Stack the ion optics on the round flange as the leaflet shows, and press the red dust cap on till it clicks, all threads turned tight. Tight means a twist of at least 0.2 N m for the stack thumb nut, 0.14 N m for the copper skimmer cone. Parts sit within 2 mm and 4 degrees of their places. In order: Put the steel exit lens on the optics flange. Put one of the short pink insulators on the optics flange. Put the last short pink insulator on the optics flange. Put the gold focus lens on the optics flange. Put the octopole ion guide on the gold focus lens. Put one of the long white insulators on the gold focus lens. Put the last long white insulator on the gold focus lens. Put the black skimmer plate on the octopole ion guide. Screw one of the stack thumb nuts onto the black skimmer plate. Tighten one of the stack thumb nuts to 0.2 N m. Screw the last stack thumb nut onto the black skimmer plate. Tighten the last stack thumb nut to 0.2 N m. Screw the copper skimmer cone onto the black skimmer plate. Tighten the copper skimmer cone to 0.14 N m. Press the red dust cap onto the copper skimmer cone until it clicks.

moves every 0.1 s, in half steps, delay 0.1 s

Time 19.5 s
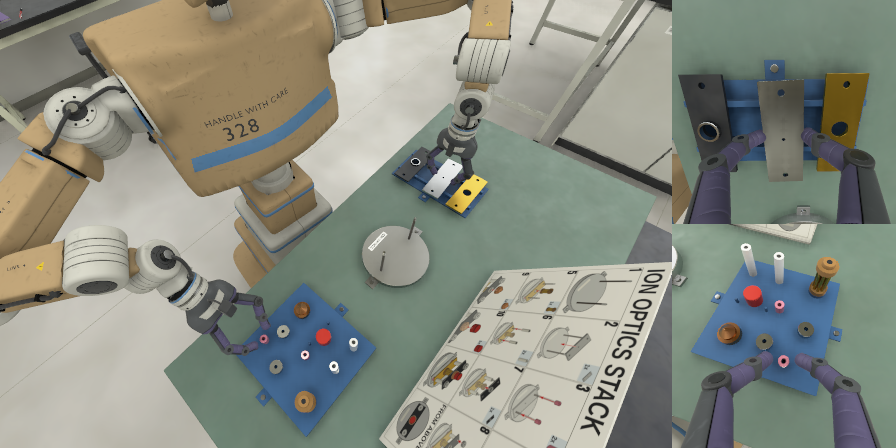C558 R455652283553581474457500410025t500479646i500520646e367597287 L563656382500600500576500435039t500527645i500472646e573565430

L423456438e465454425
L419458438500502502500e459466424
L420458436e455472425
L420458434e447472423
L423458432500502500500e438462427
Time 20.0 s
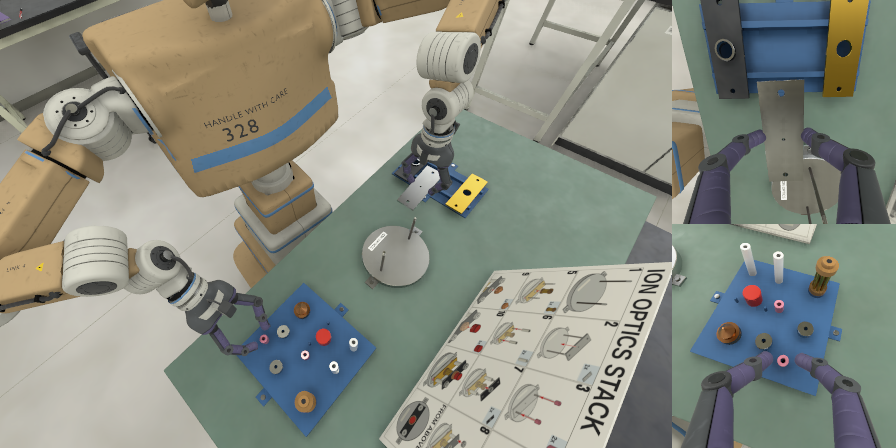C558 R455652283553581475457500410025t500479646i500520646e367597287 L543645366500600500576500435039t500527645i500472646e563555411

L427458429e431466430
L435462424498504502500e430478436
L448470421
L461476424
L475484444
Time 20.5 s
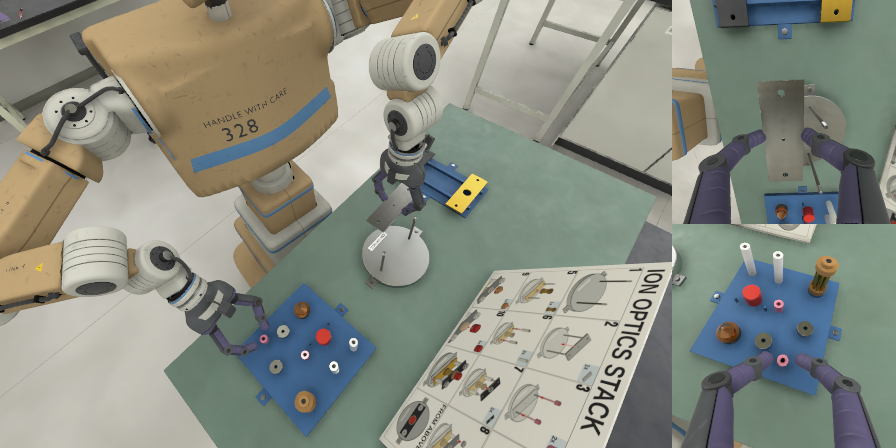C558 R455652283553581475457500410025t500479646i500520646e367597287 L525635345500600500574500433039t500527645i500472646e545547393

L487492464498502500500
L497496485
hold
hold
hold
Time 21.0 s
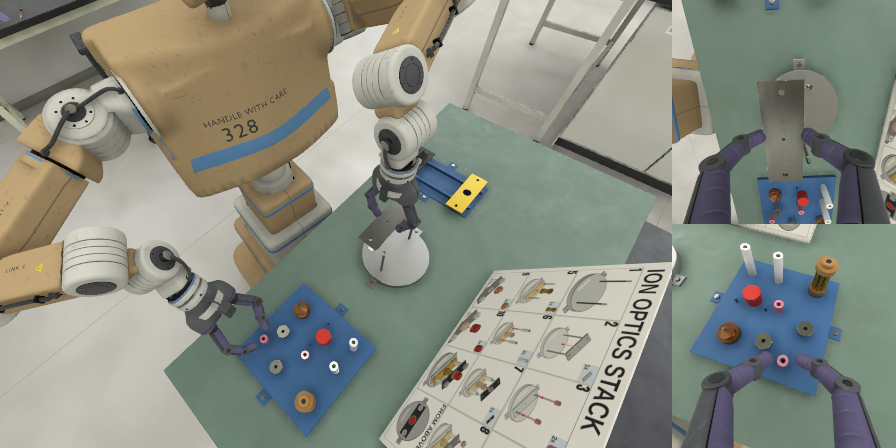C558 R455652283553581475457500410025t500479646i500520646e367597287 L521634336500600500574500432039t500527645i500472646e537548387

hold
hold
L501496504
hold
L501496504
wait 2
L509498498500500502500
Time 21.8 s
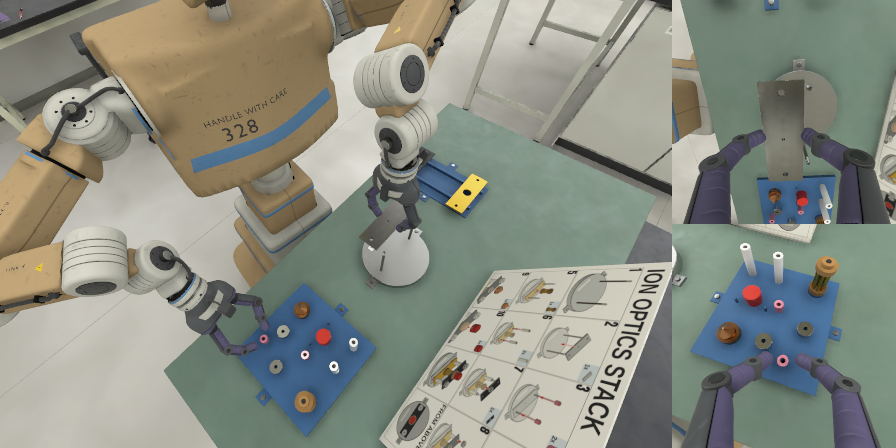C558 R455652283553581475457500410025t500479646i500520646e367597287 L522634336500600500574500432039t500527645i500472646e537548387

L519500490497500503500
L529502480497500505500
L532504476495500505500
L522508484
L509512496
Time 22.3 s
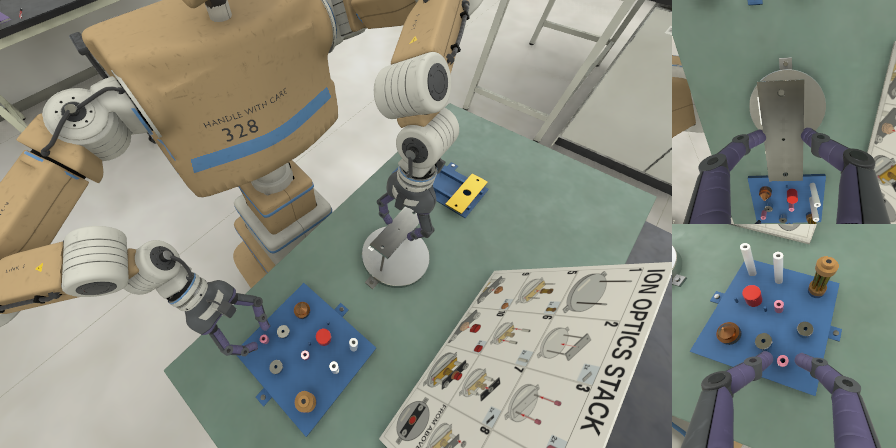C558 R455652283553581475457500410025t500479646i500520646e367597287 L527635331496600498574501432039t500527645i500472646e538550386

L502512500
L500508502
L499502504
hold
L501496504
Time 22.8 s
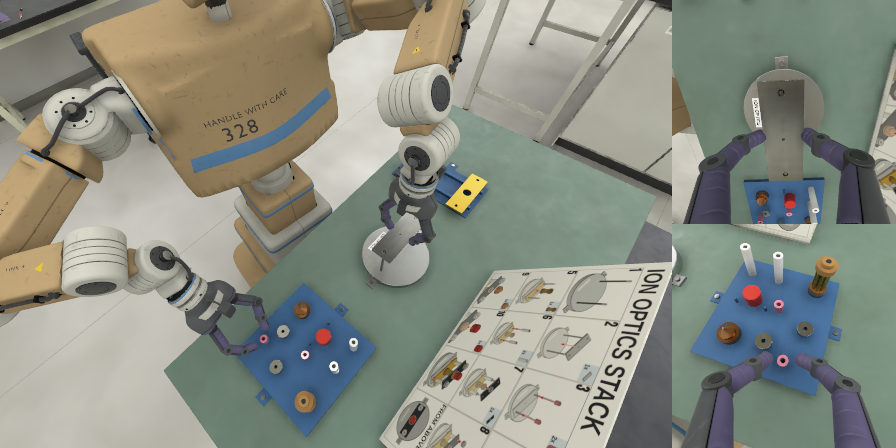C558 R455652283553581475457500410025t500479646i500520646e367597287 L528638330497600497574501432039t500527645i500472646e539552385

hold
hold
L499500504
L499502504
L502504502
L502504502
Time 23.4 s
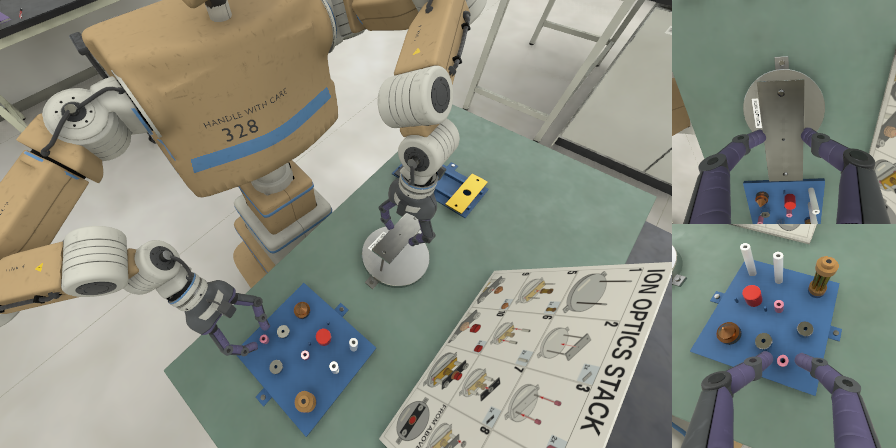C558 R455652283553581475457500410025t500479646i500520646e367597287 L528639330497600497574501432039t500527645i500472646e539553386

hold
hold
hold
L499492504
L499488504
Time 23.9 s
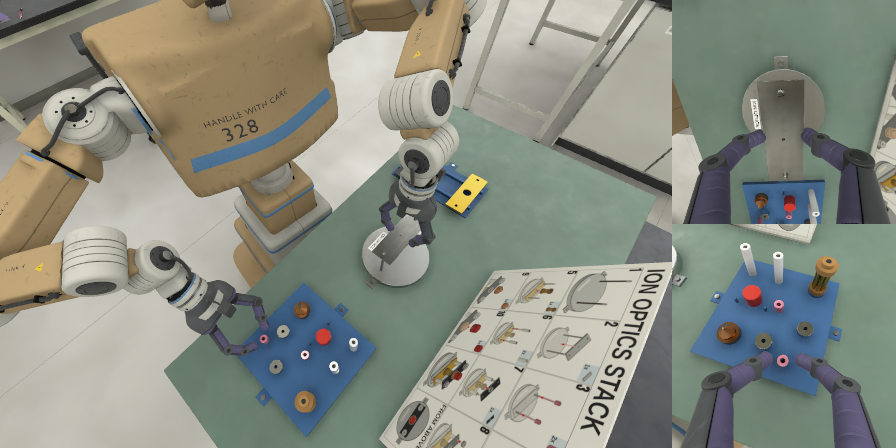C558 R455652283553581475457500410025t500479646i500520646e367597287 L528640330497600497574501432039t500527645i500472646e539553385

L499494504
L499502504
L499506504
L499504504
hold
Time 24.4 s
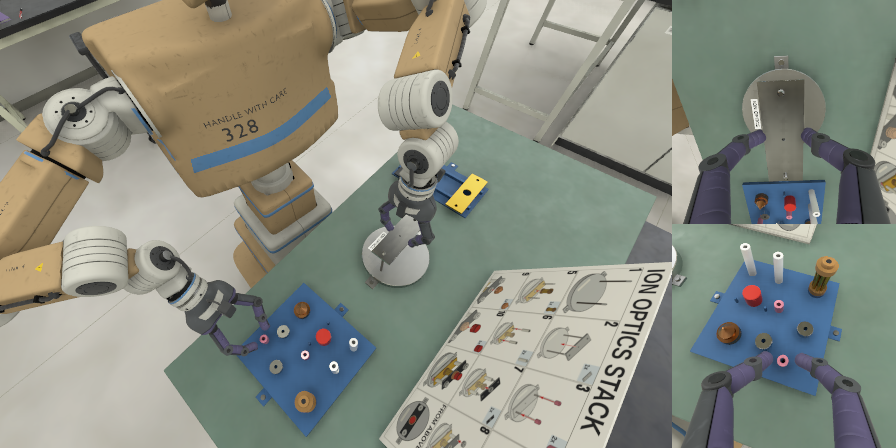C558 R455652283553581475457500410025t500479646i500520646e367597287 L528640330497600497574501432039t500527645i500472646e539553385

hold
hold
L502504502
L502512502
L501524504
L501534504
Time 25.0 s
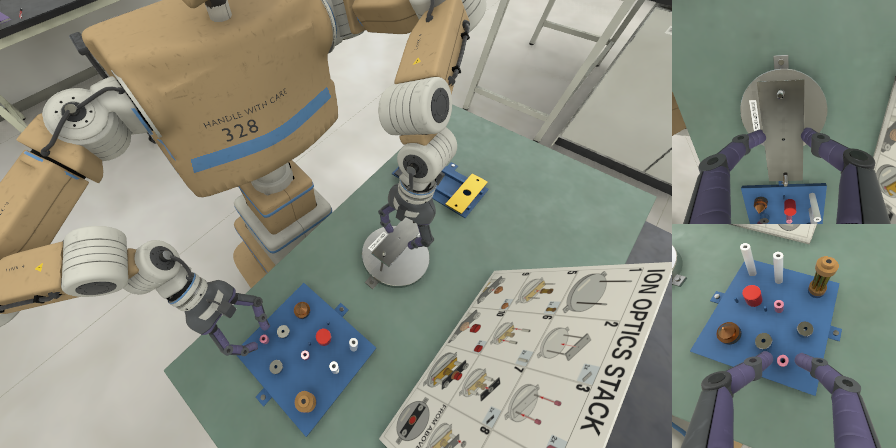C558 R455652283553581475457500410025t500479646i500520646e367597287 L528643330497600497574501432039t500527645i500472646e540555385

L499540504
L500540502
L499540504
L501540504t500477492i500535486
L499530504t500492498i500513497
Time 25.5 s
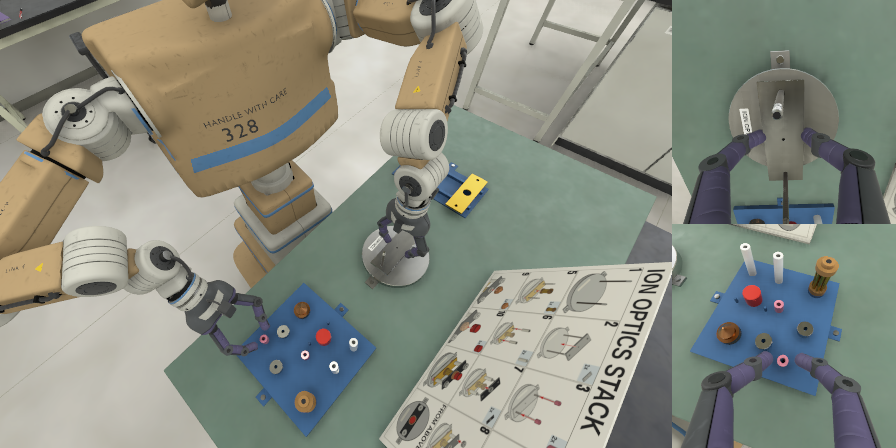C558 R455652283553581475457500410025t500479646i500520646e367597287 L528654330497600497574501432039t500527645i500472646e541562383

L499516504t500501500i500499500
L499506504t500503500i500497500
Lt500503500i500497500
Li500497500
Lt500502500
L502496502t500505500i500494500
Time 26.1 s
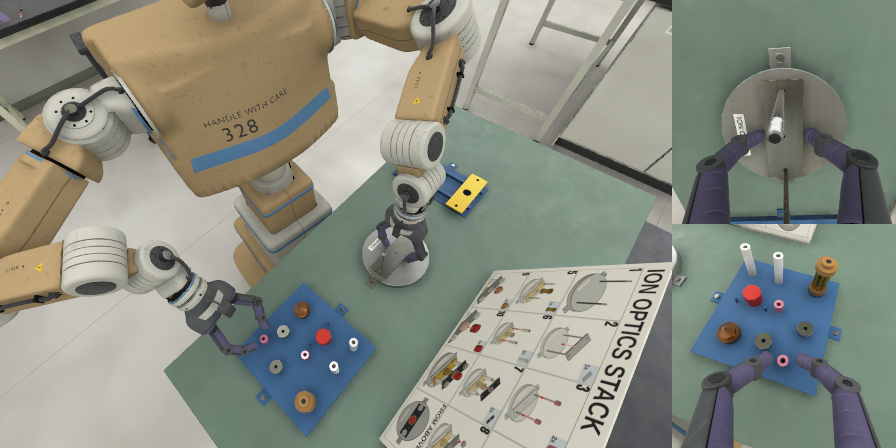C558 R455652283553581475457500410025t500479646i500520646e367597287 L528658331497600497574501432046t500531645i500469646e541565382

L502486502t500507500i500493500
L505476507t500503501i500496501
L524474524i500500501
L546476543502500500500
L565484557e546478545
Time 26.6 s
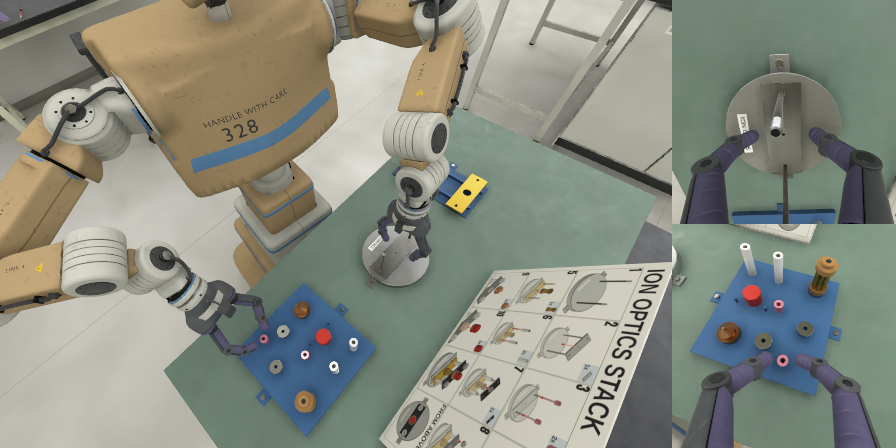C558 R455652283553581475457500410025t500479646i500520646e367597287 L530655332497600497574500432057t500537646i500463647e543562384

L576492566502500498500
L579496568
L578496566500500498500
L577496568502500498500
L579494568503500497500
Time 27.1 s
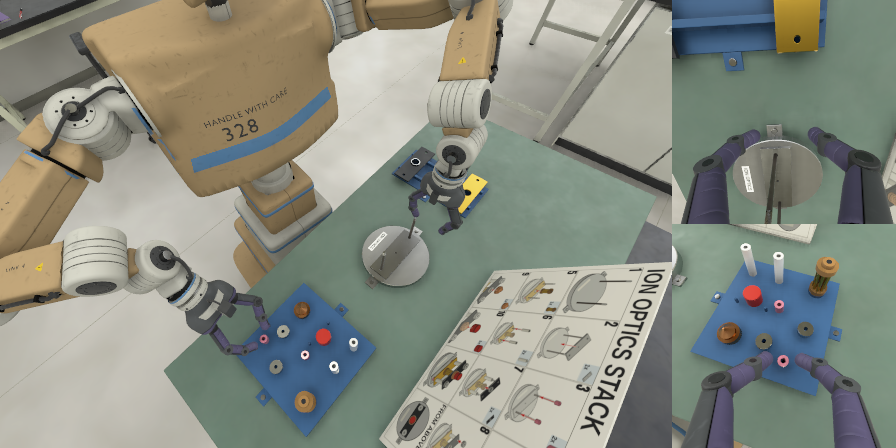C558 R455652283553581475457500410025t500479646i500520646e367596287 L550653348498600498574500432055t500536646i500464647e557558399

L580494566e537506557
L578496566502500498500e533512554
L572498563502500498500e530518551
L563498557
L546498543
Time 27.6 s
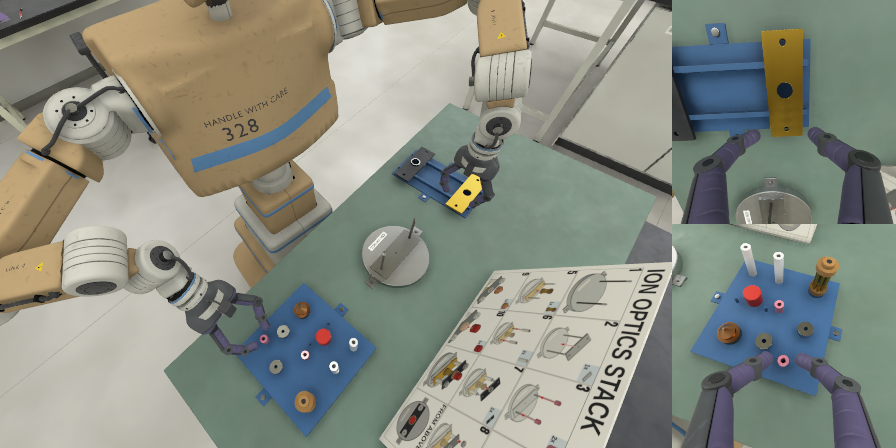C558 R455652283553581475457500410025t500479646i500520646e367597287 L570652365499600499573500432055t500536646i500464647e567560416

L527496524
L512496513
hold
L498498502500500498500
hold
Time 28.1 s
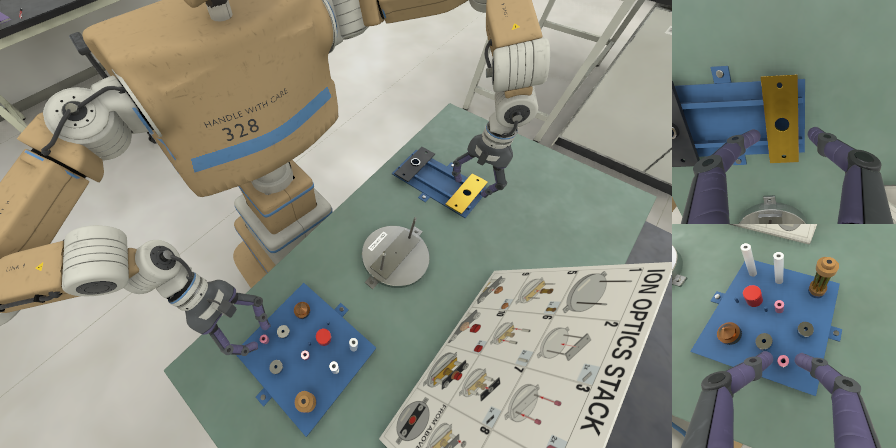C558 R455652283553581475457500410025t500479646i500520646e367597287 L578652371499600500573500432055t500536646i500464647e569560421

hold
hold
L500496502
R500502502
R500508502
R501516504
